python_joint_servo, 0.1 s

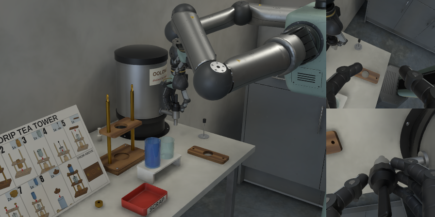R joints 93 -4 -107 63 -75 10 167, 580 45 910, 1 0 -100, 98 -17 1, 40, tips 0 -27 145, 23 23 147, 0 30 147, -23 22 147. L joints 59 76 -36 127 -70 38 173, 405 183 1152, -1 -76 -65, -95 -19 24, 54, tips 0 37 145, 23 -99 132, 0 -35 147, -23 -99 132. Torso joints 760. Base. Camera -279 1543 1594, 49 -79 -37, -85 -53 1
right.servo_j([1.625, -0.061, -1.874, 1.095, -1.316, 0.177, 2.917])
right.gripper.move(0.040)
right.move_thumb(0.000, -0.027, 0.145)
right.move_index(0.023, 0.023, 0.147)
right.move_middle(0.000, 0.030, 0.147)
right.move_ring(-0.023, 0.022, 0.147)
left.servo_j([1.037, 1.319, -0.625, 2.224, -1.226, 0.666, 3.015])
left.gripper.move(0.054)
left.move_thumb(0.000, 0.037, 0.145)
left.move_index(0.023, -0.099, 0.132)
left.move_middle(0.000, -0.035, 0.147)
left.move_ring(-0.023, -0.099, 0.132)
torso.move(0.760)
base.move(0.000, 0.000, 0.000)

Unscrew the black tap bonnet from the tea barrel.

right.servo_j([1.657, -0.066, -1.930, 1.118, -1.271, 0.226, 2.626])
right.gripper.move(0.021)
right.move_thumb(0.000, -0.007, 0.138)
right.move_index(0.023, 0.015, 0.144)
right.move_middle(0.000, 0.015, 0.144)
right.move_ring(-0.023, 0.013, 0.144)
left.servo_j([1.039, 1.319, -0.624, 2.224, -1.227, 0.668, 3.016])
left.move_index(0.023, -0.103, 0.128)
left.move_ring(-0.023, -0.103, 0.128)
